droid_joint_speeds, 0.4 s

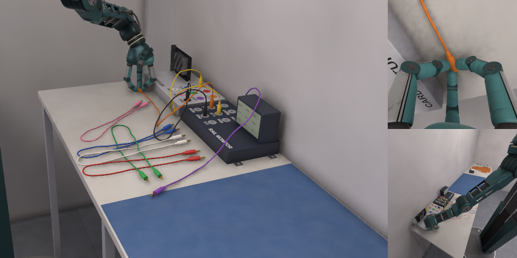R joints -16 42 28 -42 -75 -77, 569 68 9, 0 0 -100, -27 96 0, 10, tips 0 -13 148, 12 7 149, -11 7 148. Torso joints 779. Base. Camera -589 -1072 677, 71 54 -45, 63 -77 6

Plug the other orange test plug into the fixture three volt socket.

[0.00, 0.03, -0.07, -0.01, 0.03, 0.02, 1.00, 0.000, -0.002, 0.001, -0.004, -0.003, -0.002, 0.000, 0.000, 0.000, 0.000, 0.000, 0.000, 0.000]
